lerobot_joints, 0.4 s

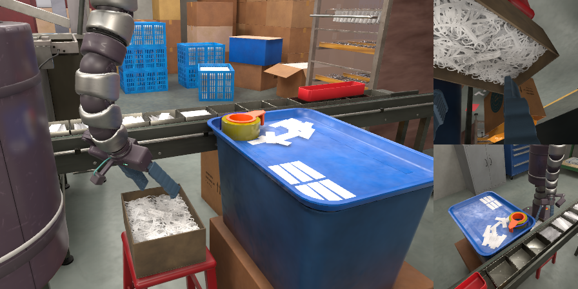R joints -9 30 8 30 -6 -21 0, 510 24 576, 55 2 -83, 3 100 5, 96. Torso joints 223. Camera -233 -494 1056, 86 34 -37, 37 -93 1
{"j1.pos": -8.8, "j2.pos": 30.3, "j3.pos": 8.2, "j4.pos": 29.8, "j5.pos": -6.3, "j6.pos": -21.2, "j7.pos": -0.1, "grip.pos": 83, "t1.pos": 222.6}

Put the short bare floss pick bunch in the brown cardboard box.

{"j1.pos": -6.5, "j2.pos": 28.1, "j3.pos": 7.6, "j4.pos": 31.3, "j5.pos": -5.6, "j6.pos": -20.4, "j7.pos": -2.4, "grip.pos": 83, "t1.pos": 222.6}
